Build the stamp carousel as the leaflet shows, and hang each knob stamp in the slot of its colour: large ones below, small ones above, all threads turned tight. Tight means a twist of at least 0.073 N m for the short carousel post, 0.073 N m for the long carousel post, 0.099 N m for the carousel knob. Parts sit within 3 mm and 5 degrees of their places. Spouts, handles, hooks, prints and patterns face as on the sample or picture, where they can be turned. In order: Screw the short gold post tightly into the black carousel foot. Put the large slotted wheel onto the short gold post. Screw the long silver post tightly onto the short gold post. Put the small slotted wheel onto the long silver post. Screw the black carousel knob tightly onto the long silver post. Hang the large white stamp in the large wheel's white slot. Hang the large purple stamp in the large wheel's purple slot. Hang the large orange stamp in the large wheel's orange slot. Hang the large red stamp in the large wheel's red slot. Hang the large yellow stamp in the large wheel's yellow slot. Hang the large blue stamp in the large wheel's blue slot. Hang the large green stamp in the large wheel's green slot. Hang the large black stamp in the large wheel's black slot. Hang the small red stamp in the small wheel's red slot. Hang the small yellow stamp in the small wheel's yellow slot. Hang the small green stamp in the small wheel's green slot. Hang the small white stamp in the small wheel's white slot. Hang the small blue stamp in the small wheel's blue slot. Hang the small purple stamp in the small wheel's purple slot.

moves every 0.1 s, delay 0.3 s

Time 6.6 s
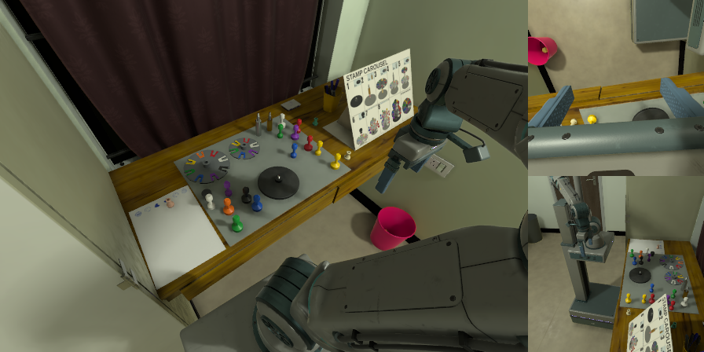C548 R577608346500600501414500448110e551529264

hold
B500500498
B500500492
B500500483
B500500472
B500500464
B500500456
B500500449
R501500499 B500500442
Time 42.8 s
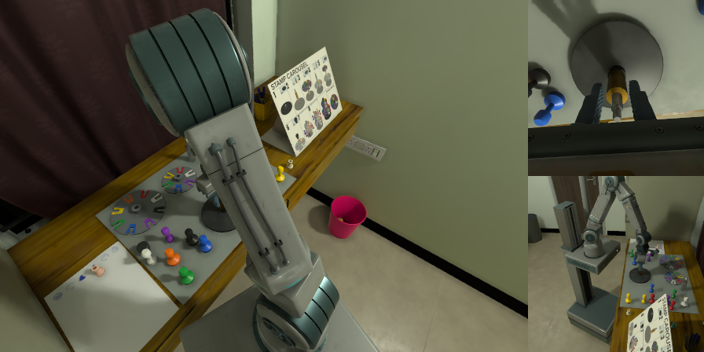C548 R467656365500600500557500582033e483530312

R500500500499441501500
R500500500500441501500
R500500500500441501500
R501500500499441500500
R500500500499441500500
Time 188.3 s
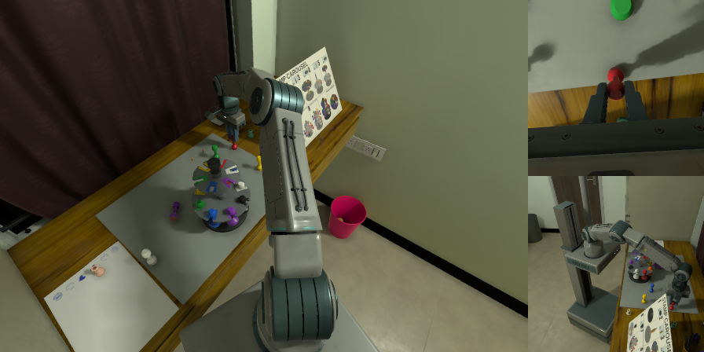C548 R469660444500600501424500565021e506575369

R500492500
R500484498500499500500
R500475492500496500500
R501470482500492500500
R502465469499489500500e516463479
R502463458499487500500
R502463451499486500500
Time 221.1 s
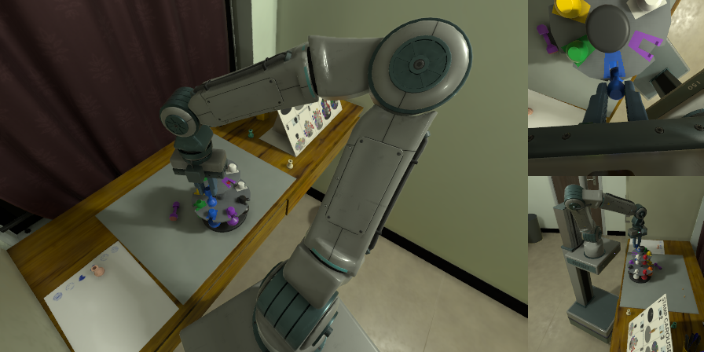C548 R465623351500600500599500487021e545537328

R500504504
R500504502
R500503501500500500510
hold
hold
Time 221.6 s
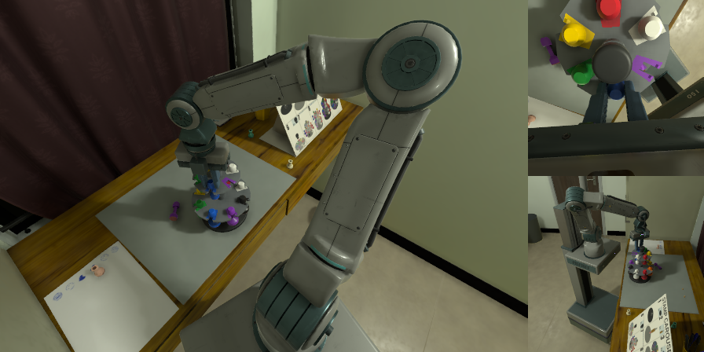C548 R465624354500600500599500487021e545538330

hold
hold
hold
R500491499
R499482499500500500507
R495478499497499501500
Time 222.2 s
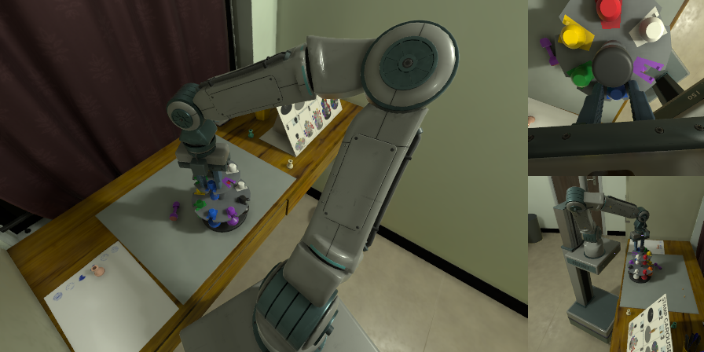C548 R465625355500600500599500487031e545538330

R487482499494498501500
R471492498489497501500
R456503496486497501500
R448516499483496501500
R449527504482496502500
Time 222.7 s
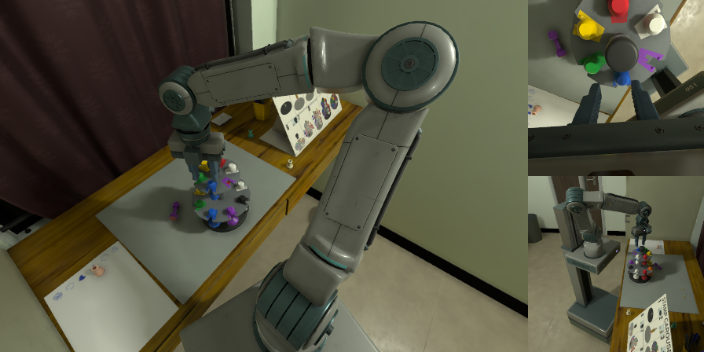C548 R459617354499600492599500489038e542539333

R459540511481496502500
R468549517481496501500
R475554521480495501500
R478556523480495501500e469572542
R481554523481496500500e469572533
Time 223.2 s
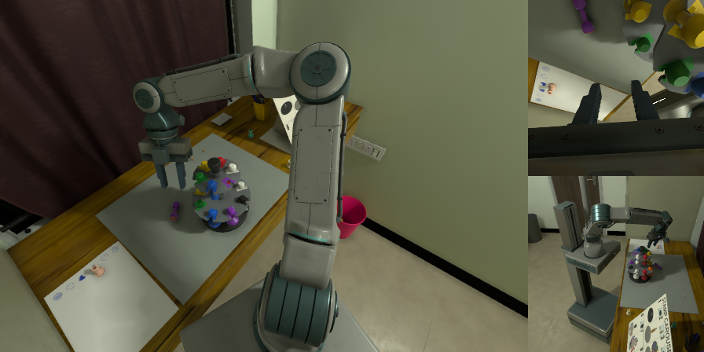C548 R437632357499592460600500497038e521559360

R483550522482496500500
R487537517487497500500
R492524511492498500500
R497510505497499500500
R499503501499500500500
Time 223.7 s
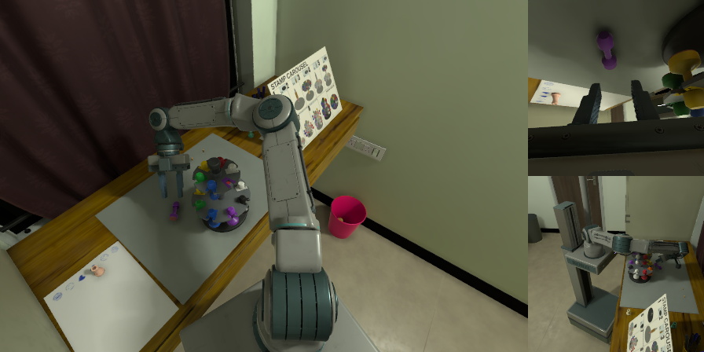C548 R427659368504573432600500505038e505593375

hold
hold
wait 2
R499506502
R499513504
R499518504
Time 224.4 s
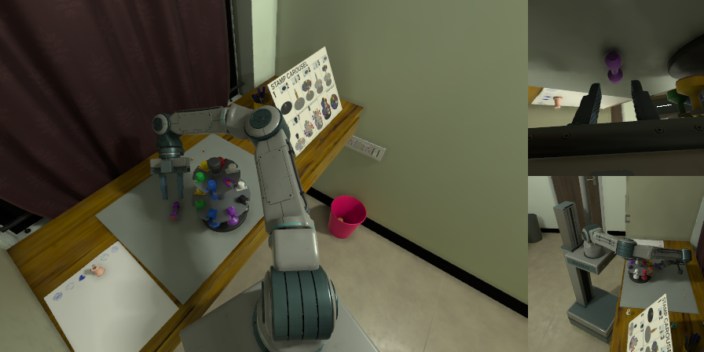C548 R426660369504572431600500505038e502596376

R499518503
R500516501
R500513501
R500507500
R500503500
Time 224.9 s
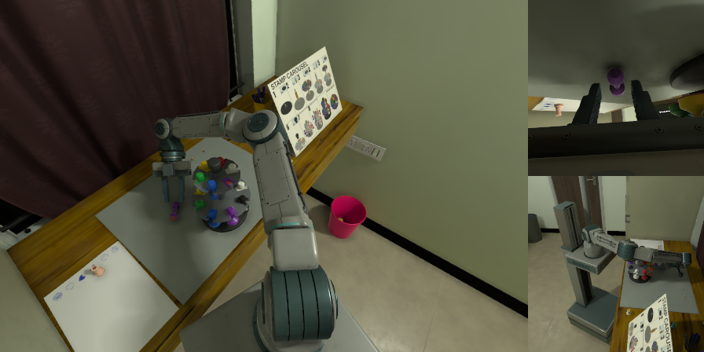C548 R426668371504572431600500505038e500601376

hold
R500500500500500500480
R500500500
hold
hold
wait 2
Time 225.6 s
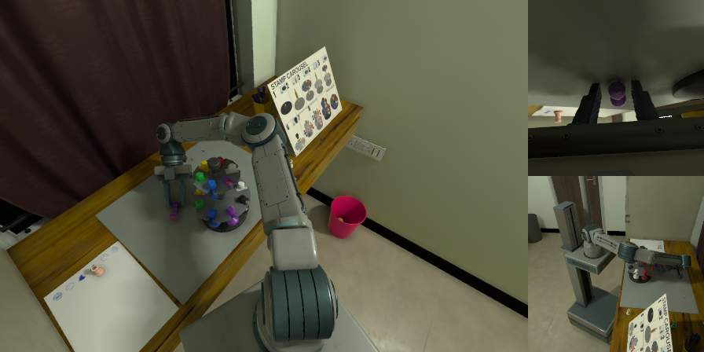C548 R426670371504572431600500505038e500602376

R500500500500500500495
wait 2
R500491500
R500482500
R500474500501502501500
R500471500502506500500
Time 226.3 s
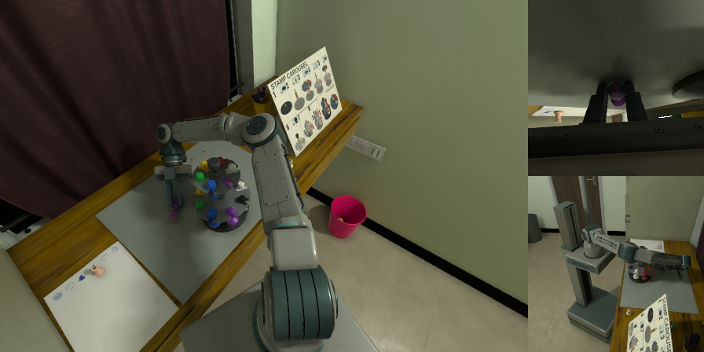C548 R426669371504572431600500505020e500602376

R499469499506518499500e528469496
R498468498510531498500e543456491
R500464496514542497500e550437480
R503461495516548494500e544421465
R506460494515550490500e530413450
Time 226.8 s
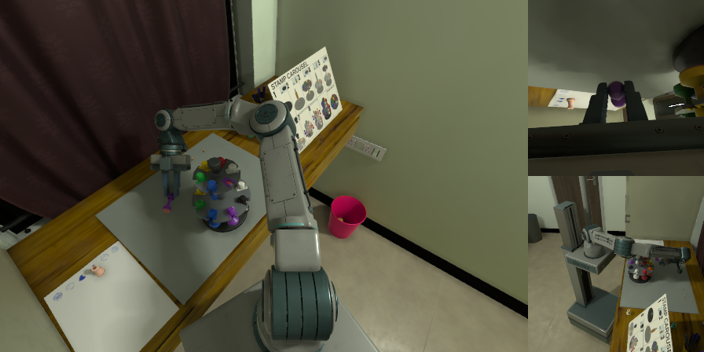C548 R425655371489578438598499481020e511588374

R510462493513550488500e512413438
R514464493511550486500
R519464491508551484500
R522463489505551482500
R525463487502551481500
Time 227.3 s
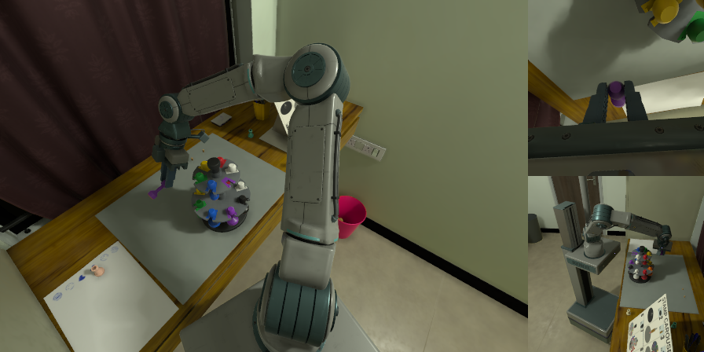C548 R430634367469594486541500409020e522545347

R527464485499551481500
R528465483496552481500
R529466482492552483500
R530467480489551485500
R534471479486551487500
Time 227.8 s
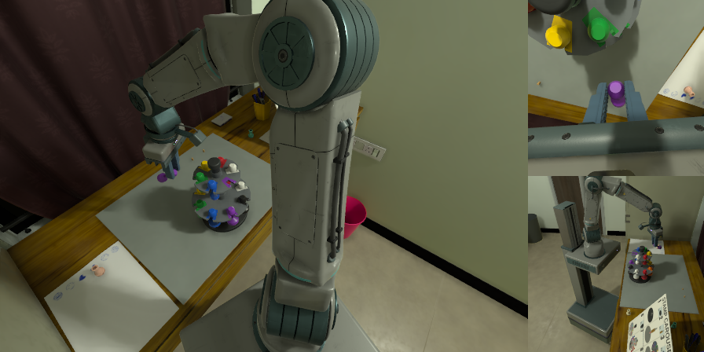C548 R442617361494600502460500408020e510524311

R536475478484551489500
R538484480481552492500
R539492482480551495500
R539501486480551499500
R537507489481551503500
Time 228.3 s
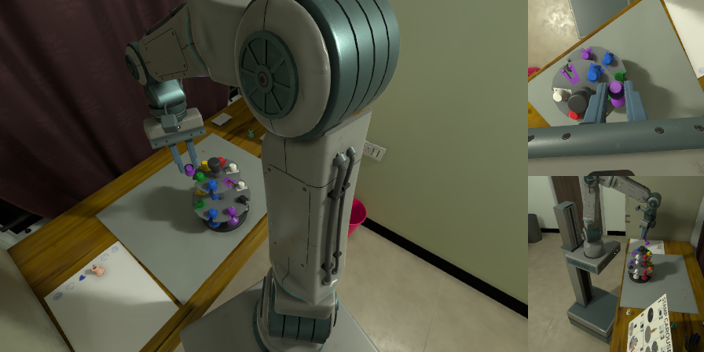C548 R461604349503596472401499485020e510521299

R534514494483551506500
R531519499484551509500
R527524504486550511500
R524526508489549513500
R515524512493543512500
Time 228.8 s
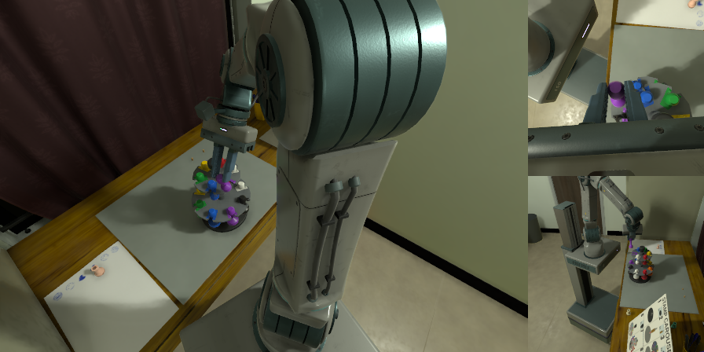C548 R479610346459581458428499570020e513520294

R505520515496534511500
R496515514498521507500
R492510512499511503500
R493504506
R496501502
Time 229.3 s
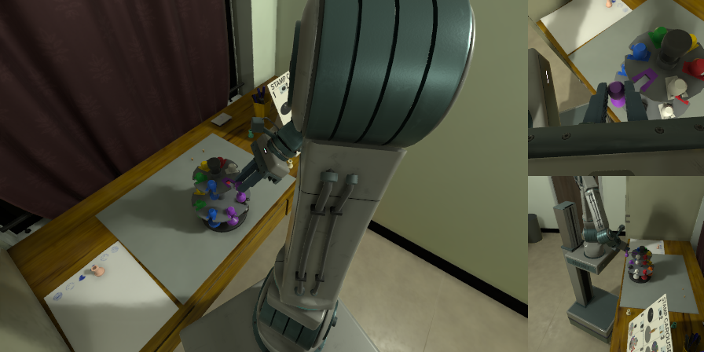C548 R483620351428567484479500598020e518521297

hold
hold
R499500503
R496500506
R492500510e506502508
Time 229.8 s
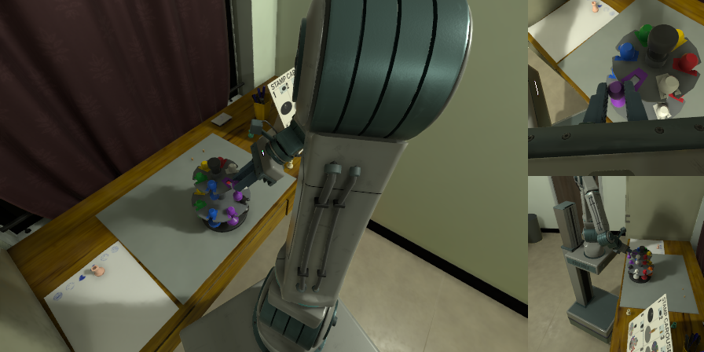C548 R482621353427567487482500598020e518521298

R488500511
R488500510
R489501508
R493503506
R497504503
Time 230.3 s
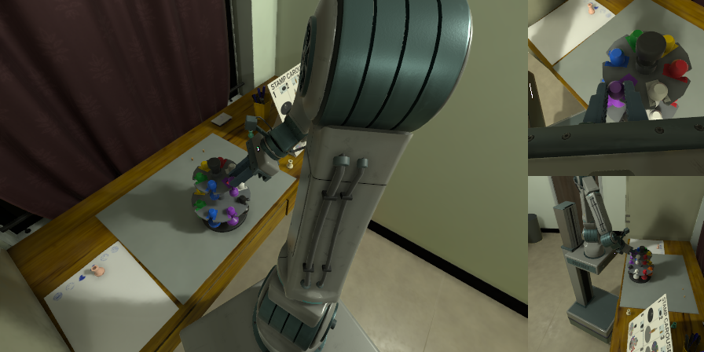C548 R477621357427567486482500598020e520522301

R499504501
R499503500500500500510
hold
hold
hold
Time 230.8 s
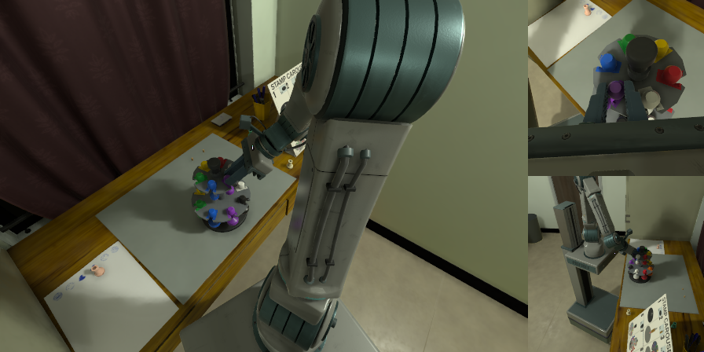C548 R475623359427567487482500598030e521522304

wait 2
R506494501
R512488502
R515481503
R510475504
R494468504
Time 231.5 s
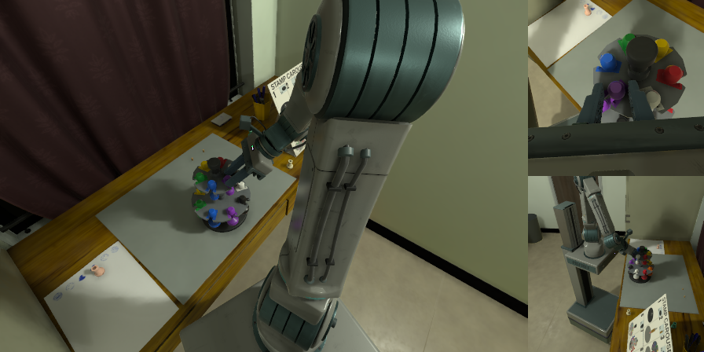C548 R477622359427567486482500598030e521522302

R476463504500500500540
R460459503500500500540
R453458502500500500540
R451458503500500500523
R453461503
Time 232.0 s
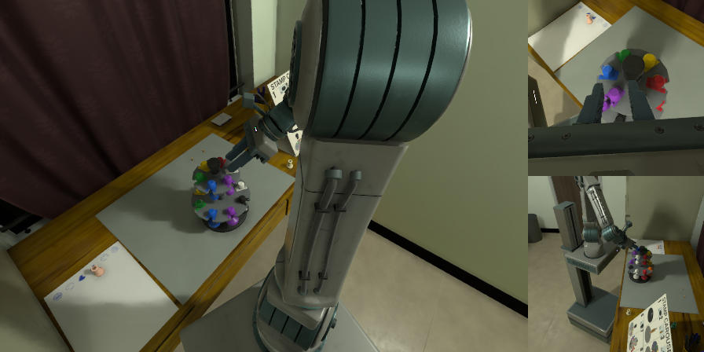C548 R474606361427567487482500598052e514520293

R464470502
R477481501
R490491501
R497497501
hold
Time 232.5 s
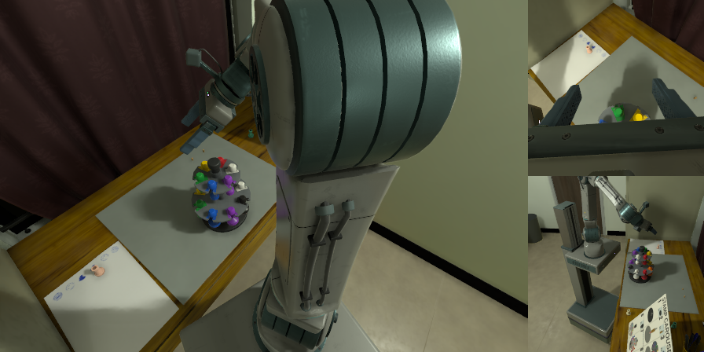C548 R452587362428568487482500598090e511520288

hold
hold
hold
hold
hold
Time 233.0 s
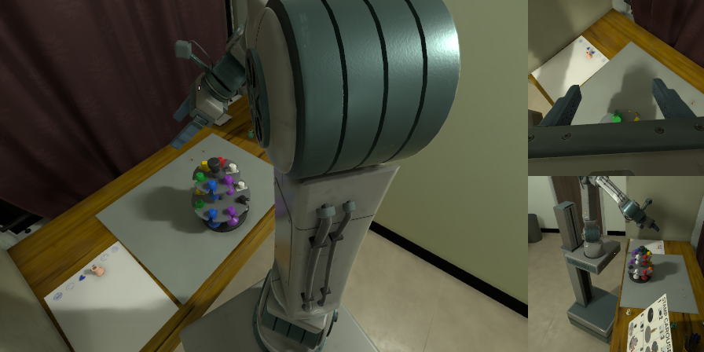C548 R450586362427567487482500598090e510520288

hold
hold
hold
hold
hold
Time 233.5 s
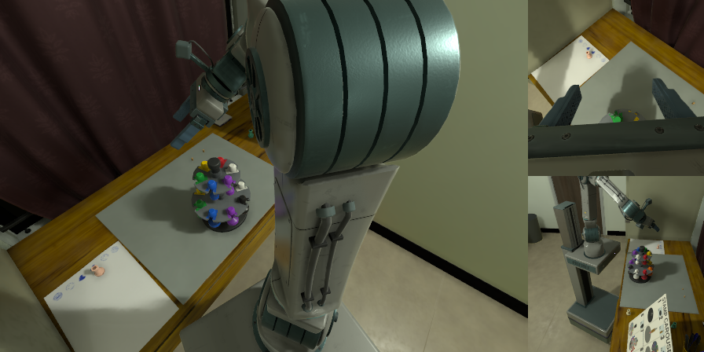C548 R450586362427567487482500598090e510520288

done
